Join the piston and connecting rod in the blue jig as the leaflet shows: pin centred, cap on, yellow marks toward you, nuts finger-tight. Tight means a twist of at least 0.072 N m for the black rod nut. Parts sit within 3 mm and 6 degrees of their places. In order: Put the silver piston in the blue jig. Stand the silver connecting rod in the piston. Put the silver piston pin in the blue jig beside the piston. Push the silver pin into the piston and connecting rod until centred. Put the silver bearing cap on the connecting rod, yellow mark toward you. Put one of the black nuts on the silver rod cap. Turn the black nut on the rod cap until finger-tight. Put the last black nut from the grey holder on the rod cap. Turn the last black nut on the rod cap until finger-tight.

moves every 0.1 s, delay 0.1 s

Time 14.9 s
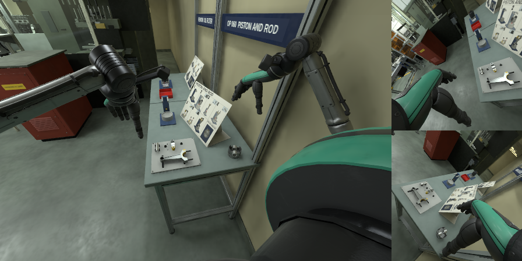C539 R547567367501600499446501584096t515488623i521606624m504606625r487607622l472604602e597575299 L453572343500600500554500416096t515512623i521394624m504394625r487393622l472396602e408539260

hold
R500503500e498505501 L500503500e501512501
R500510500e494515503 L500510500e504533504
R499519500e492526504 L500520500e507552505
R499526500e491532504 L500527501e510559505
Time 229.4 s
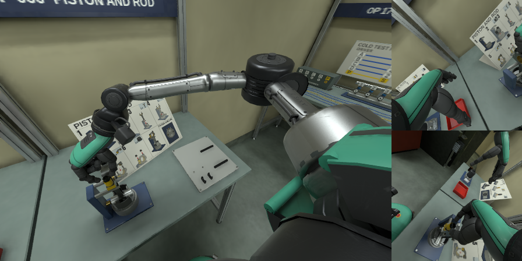C541 R441590304502600500422502438010t515529624i515565625m506543573r490540566l479539559e541533333 L391571274500600500554500416096t515512623i521394624m504394625r487393622l472396602e385541172

R500501499499447500500e459514493
R500501499499456500500
R500501500500469499500
R500500500501483499500
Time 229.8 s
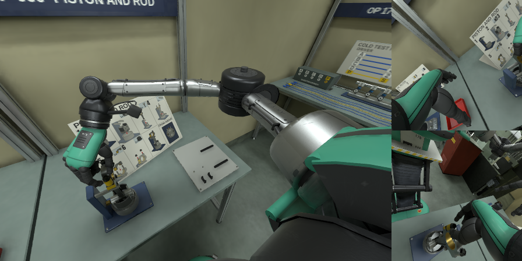C541 R442590304502600499476500403010t515529624i515565625m506543574r490540566l479539559e527540331 L391571274500600500554500416096t515512623i521394624m504394625r487393622l472396602e386541172

R500500500501492500500
hold
hold
R500500500500500499500
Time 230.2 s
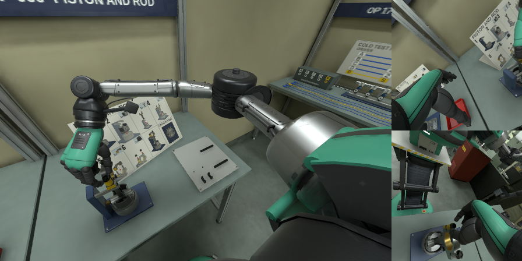C541 R441590304502600500487500401010t515529624i515565625m506543574r490540566l479539559e523541330 L391570274500600500554500416096t515512623i521394624m504394625r487393622l472396602e385541172

hold
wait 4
R500500500
R500501500
hold
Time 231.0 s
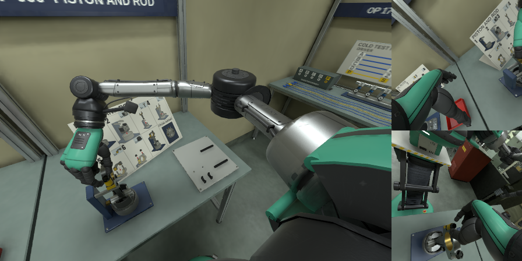C541 R441590304503600500487500401010t515529624i515565625m506543574r490540566l479539559e522540329 L391570274500600500554500416096t515512623i521394624m504394625r487393622l472396602e385541172

hold
hold
hold
R500500500t499503500i500497500
R500500501501500501500t500504500
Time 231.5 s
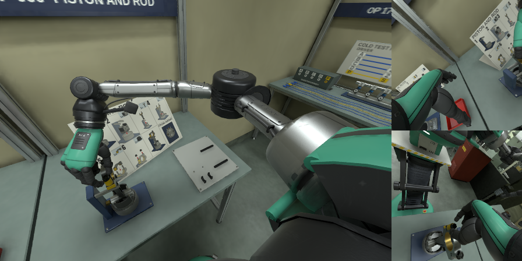C541 R441590304503600500487501401010t515529624i515565625m506543574r490540566l479539559e522541329 L391570274500600500554500416096t515512623i521394624m504394625r487393622l472396602e385541172

R500500501501501501500i500496500
R500500500500503500500t500504500i500496500
R500500499500510500500t500503500i500496500
R500500500500520500500t500501500i501496500e517496505
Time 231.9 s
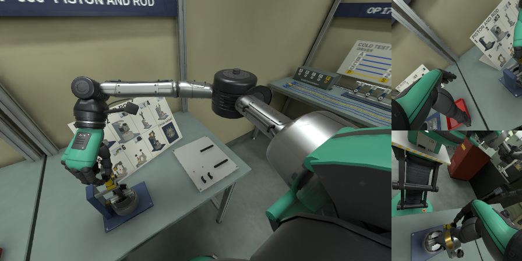C541 R441591304502600501484501401003t515533624i516560625m506543574r490540566l479539559e523541330 L391570274500600500554500416096t515512623i521394624m504394625r487393622l472396602e385541172

R500500501500536500500t500498500
R500500501500549501500t501506498i501495498e542487509
R501500500500554501500t502514496i501489496m500500497r500500497l500500498
R501499500500553501500t503519494i502486494e532470502
